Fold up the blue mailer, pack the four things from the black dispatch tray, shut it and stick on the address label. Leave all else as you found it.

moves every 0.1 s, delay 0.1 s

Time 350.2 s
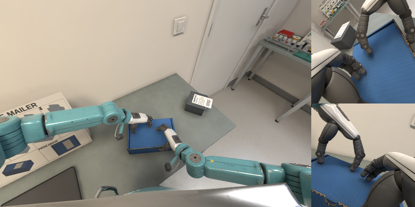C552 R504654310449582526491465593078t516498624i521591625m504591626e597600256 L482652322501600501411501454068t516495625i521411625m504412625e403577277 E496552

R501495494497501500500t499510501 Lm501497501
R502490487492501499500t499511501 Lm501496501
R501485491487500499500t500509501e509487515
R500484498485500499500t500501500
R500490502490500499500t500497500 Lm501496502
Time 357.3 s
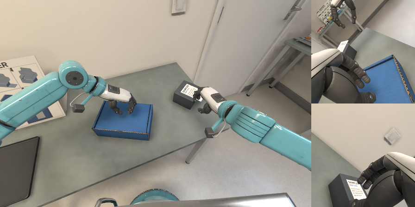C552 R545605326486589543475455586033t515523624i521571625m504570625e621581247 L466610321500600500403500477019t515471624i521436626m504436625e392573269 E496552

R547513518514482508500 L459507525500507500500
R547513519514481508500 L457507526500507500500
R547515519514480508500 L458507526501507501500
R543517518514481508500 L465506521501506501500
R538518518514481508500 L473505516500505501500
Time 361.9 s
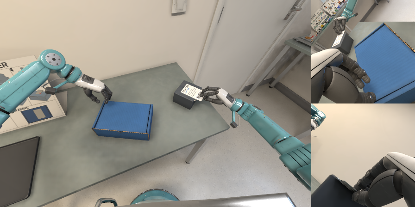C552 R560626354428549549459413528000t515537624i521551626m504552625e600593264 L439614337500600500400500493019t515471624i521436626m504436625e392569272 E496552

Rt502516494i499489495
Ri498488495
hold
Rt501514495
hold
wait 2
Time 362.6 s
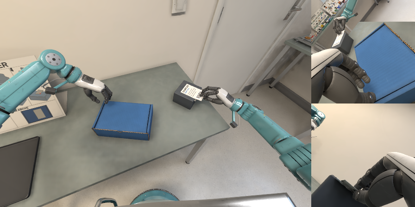C552 R560625354428549549459413528000t515540624i521551626m504552625e600593265 L439614337500600500400500493019t515471624i521436626m504436625e392569272 E496552

Re505495502
R500502500e509490504
Re510488505
Re509489506
Re507489506
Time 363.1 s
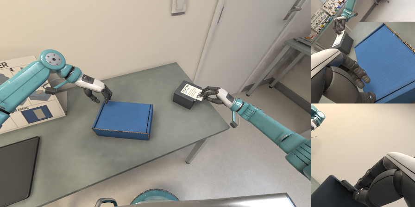C552 R560625354428549549459413528000t515540624i521551626m504552625e602590266 L439614337500600500400500493019t515471624i521436626m504436625e392569272 E496552

Re506489507
Re506488507
Re505489508
Re504489508
Re503489508
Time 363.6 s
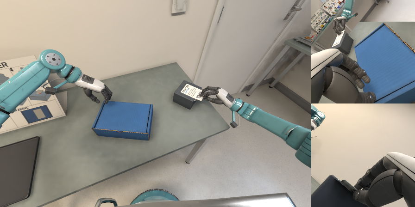C552 R560625354428549549459413528000t515540624i521551626m504552625e606583270 L439614337500600500400500493019t515471624i521436626m504436625e392569272 E496552

Re502489509
Re501489509
Re500489509
Re500489509
Re500489509
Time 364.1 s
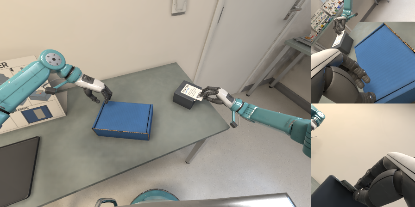C552 R560625354428549549459413528000t515540624i521551626m504552625e607578274 L439614337500600500400500493019t515471624i521436626m504436625e392569272 E496552

R504496498
R507488495
R510483493
R510480493
R508479494
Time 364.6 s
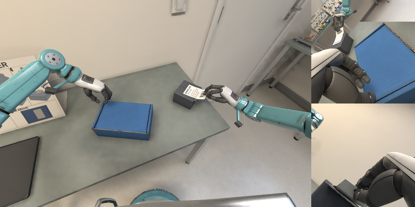C552 R562620353428550549459413528000t515540624i521550625m504552625e611571274 L439614337500600500400500493019t515471624i521436626m504436625e392569272 E496552

R507476495
R503465494500501500500
R495457491500504500500e524471480
R476465488501509500500e520479478
R458482485501514501500e511496481
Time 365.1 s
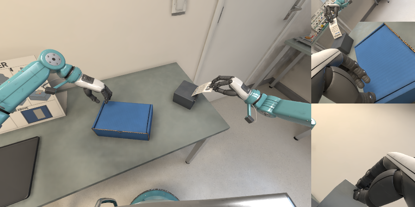C552 R563603349431550553460413530000t515540624i521550625m504552625e622560266 L439614337500600500400500493019t515471624i521436626m504436625e392569272 E496552

R448495483500516501500
R446500482500516500500
R446501482500515500500
R447501483500515500500e482532508
R447502484500517500500e473536515
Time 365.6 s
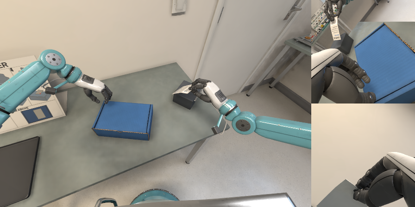C552 R533600340450549571472413540000t515540624i521550625m504552625e621570262 L439614337500600500400500493019t515471624i521436626m504436625e392569272 E496552

R446503484500517499500e462541518
R446503483500517499500e451545517
R445503483500517499500e441547515
R445502484499518499500e431546510
R445502485500517499500e423541504
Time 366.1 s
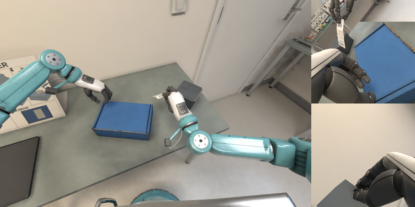C552 R504601331475550583486413548000t515540624i521550625m504552625e592594270 L439614337500600500400500493019t515471624i521436626m504436625e392569272 E496552

R444501484500517499500e418533498
R444501483500517500500e415524493
R444500484500517500500e414513489
R444501484500516500500e415499492
R456500487500512500500e434491496
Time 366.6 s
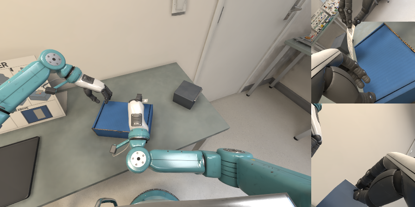C552 R476603323503550587501413550000t515540624i521550625m504552625e548604266 L439614337500600500400500493019t515471624i521436626m504436625e392569272 E496552

R475498492500507500500e462492497
R490499497
hold
hold
hold
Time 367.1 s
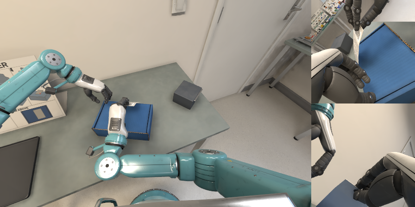C552 R469602321508550586504413550000t515540624i521550625m504552625e537602266 L439614337500600500400500493019t515471624i521436626m504436625e392569272 E496552

hold
R500509500500500501500
R500518498 L503501500
R500520495499499501500 L520502500500502501500
R500518492497499501500 L538503499500505501500
R500517490496500500500 L546503499500506500500
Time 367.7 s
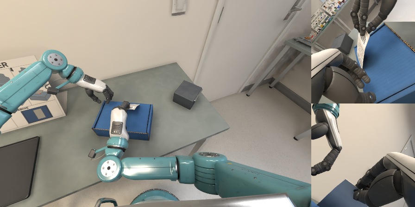C552 R469609320507551586505414551000t515540624i521550625m504552625e538604262 L445615337500600500400500495019t515471624i521436626m504436625e396570274 E496552

R499517490494500500500 L546503499500506500500
R498517491492500500500m501495497e499502495 L545504498500506500500
R499517493490500501500 L543506498500505500500
R500513497487500501500 L530515498501503500500e517505507
R500509499486499501500 L515522498
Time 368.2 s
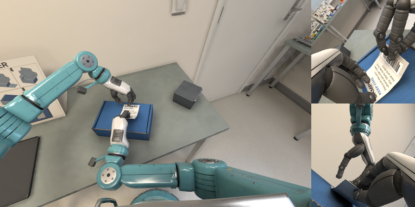C552 R469618315507561579506421560000t515540624i521550625m504551625e537605259 L467617336499600500400499505019t515471624i521436626m504436625e407573280 E496552

R499505500 L504521498500501499500
R499502499497500500500 L501514499
L498512499
L498512499i500498500m500499501
Li500497500
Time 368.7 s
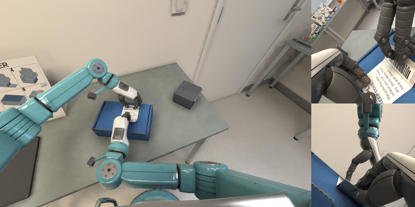C552 R469621315506571571506429570000t515540624i521550625m505551624e538605259 L471623336501600501400501507019t515471624i521438625m504437625e410575281 E496552

Lt500499501
Li500497501m500498501
Lt500498500i500500501m500499500
Rt502510497i499492497m500497499 L498513499t500494498i500504499m500502499
Rt501503499i500497499m500499500 Lt500495499i500503499m500501500
Rt500499500i500501500m500501500 Lt500496499
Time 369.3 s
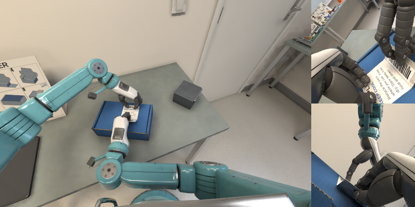C552 R469621315506571571506429570000t515540624i521550626m505551625e537605259 L471623336500600501400500507019t515471624i521437625m504437624e410575281 E496552

Rt500499500i500501500m500501500 Lt500495499
Rt500498500i500502500m500502500
R500500501t500498500i500503500m500503500 Lt500495499
Rt501495500i500508500m500506500 Li500501500
Rt501492499i500511500m500508500 Lt500494499
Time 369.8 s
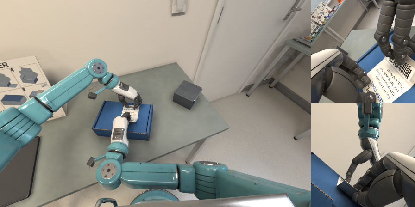C552 R468621315506570571506429570001t514537624i521552626m505553625e538605259 L471623336500600501400500507017t516470624i521439624m504438624e410575281 E496552

R500500501t501491500i500509500
Rt501493500i500505500m500505501
Rt501495500
hold
Rt501499500 Lt500495499
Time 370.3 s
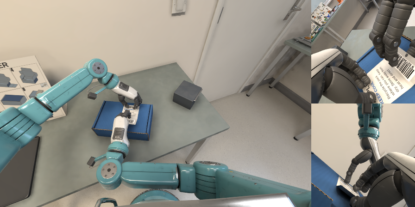C552 R469621315506570571506429570021t515527624i521562625m505562625e538605259 L471623336500600501400500507017t516470624i521439624m504438624e410575281 E496552

R499499497
R499498493t501501500e499499503
R498497491t500502500
R499498493t500504500
R499499493t499504500e499500500
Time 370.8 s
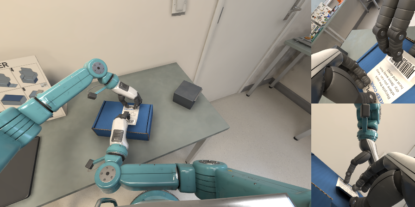C552 R468620312506570571506429570020t516527624i521562625m505562626e537605259 L471623336500600501400500507017t516470624i521439624m504438624e410575281 E496552

R500499494e499498503
R500499497
R500500499t500501500
hold
hold
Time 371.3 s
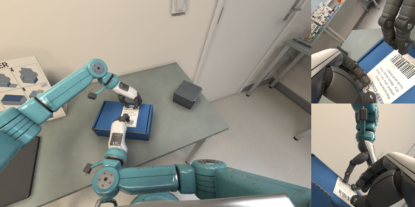C552 R468619309506570571506429570017t515531624i521562625m505562626e537605260 L471623336500600501400500507017t516470624i521439624m504438624e410575281 E496552

hold
hold
hold
R499500503
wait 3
R519486505490501501500 L498510498
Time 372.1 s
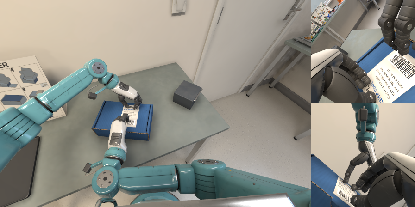C552 R468619310506570571506429570016t515531624i521562625m505562626e537605260 L471623336500600501400500507017t516470624i521439624m504438624e410575281 E496552

R538472510481501502500e529502515 L498507498
R551473512480500502500e536504510
R555482512483500501500e535511489
R559489509486501501500e535512480 Lt500498500i500499500
R560492506488501501500e538507487 L499507498
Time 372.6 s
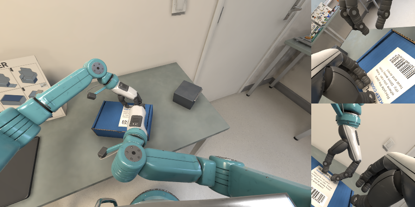C552 R487609313504587549508451587016t515531624i521562625m505562626e551607261 L471623335500600501400500507015t515469623i521439624m504438624e409575280 E496552

R556494504491500500500e539502495 L499507494
R548495502493500500500e532501493 L498507488t501499500
R529497501495501500500e517501493 L497507483
Re504501497 L497507480t503501501i500499501m500499501
L497506486
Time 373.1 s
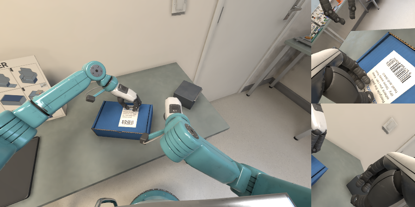C552 R514606314503594534509466594016t515531624i521562625m505562626e568610255 L470623331500600501400500506013t513467623i521439624m504439624e405577277 E496552

Lm500498501
hold
Li500498500
hold
hold
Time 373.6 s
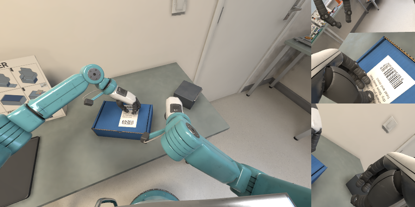C552 R513606314503594534509466594016t515531624i521562625m505562626e568610255 L470623329500600501400500506013t513467623i521439625m504438625e404577276 E496552

L497507487t502503501
L496507477
L495507472
L495507472
L495507475499501500500
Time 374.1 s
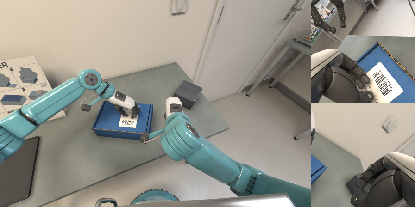C552 R513606314503594534509466593016t515531624i521562625m505562626e568610256 L469623322500600501400500506014t513467623i521437625m504438625e400578272 E496552

L496506479
L497506486
hold
hold
hold
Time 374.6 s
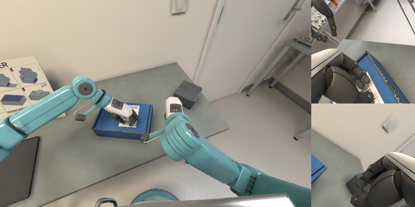C552 R513606314503594534509466593016t515531624i521562625m505562626e568610255 L468624314500600502400500507015t512467623i521437625m504437625e395579268 E496552

R500479500t500494500i500506500m500506500 L492483498499498500500t503506502i500496502m500495502
R500461500t500489500i500511500m500511500e472497512 L483462498499495500500t502522503i501481503m500485503
R500469500t500484500i500516500m500515500e475498506 L466459501499488500500t501537500i501464501m500464501
R500489499t500482500i500518500m500516500e489500500 L451473500499482500500t500538498i500463498m500462499
Rt500481500i500518500m500518500 L444481500500479500500
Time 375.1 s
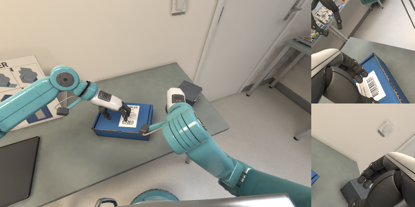C552 R514595314503594534509466594041t515519624i521575626m505575626e560609259 L458611314500600500400500495066t515493626i522411628m504414628e388573265 E496552

Rt500481500i500518500m500519500 L442485500500479500500t500513497e465475463
Rt500482500i500518500m500519500 L441486500499479500500i500496499m500496499
Rt500484499i500516499m500518500 L441486501500479500500
Rt500489498m500512499 L442486500500479500500
L444486500500479500500
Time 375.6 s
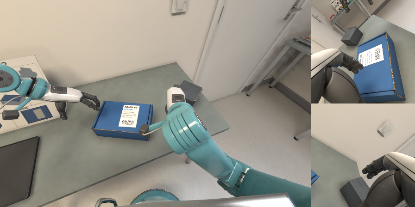C552 R514595314503594534509466594096t515490624i521604625m504605626e559609259 L424601313500600501412500453096t515512623i521395624m504394626e369557241 E496552

Ri500502499 L454489500500483500500
L468493500500489500500
L484496501500494501500
L495499501
hold
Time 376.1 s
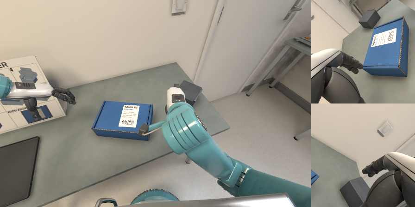C552 R514595314503594534509466594096t515488623i521602625m504607625e559609259 L409598314500600501422500437096t515512623i521394624m504394626e366550233 E496552

hold
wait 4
R500500499
hold
R500500500
hold
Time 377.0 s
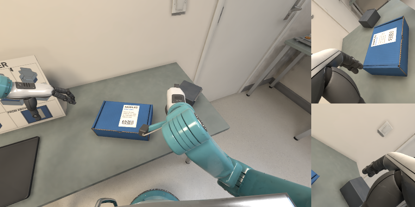C552 R514595314503594534509466593096t515488623i521602626m504607625e559609258 L409598314499600501422500437096t515512623i521394624m504394626e366550233 E496552

hold
hold
hold
hold
hold
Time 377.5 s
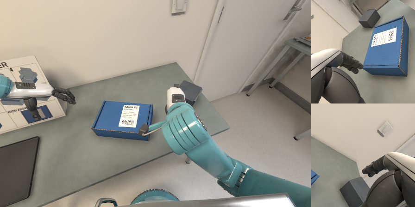C552 R514595314503594534509466594096t515488623i521602626m504607625e559609259 L409598314499600501422500437096t515512623i521394624m504394626e366550233 E496552

hold
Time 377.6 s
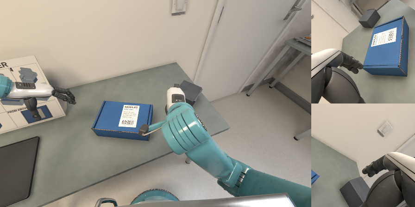C552 R514595314503594534509466594096t515488623i521602626m504607625e559609259 L409598314499600501422500437096t515512623i521394624m504394626e366550233 E496552

hold
hold
hold
hold
hold
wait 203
done
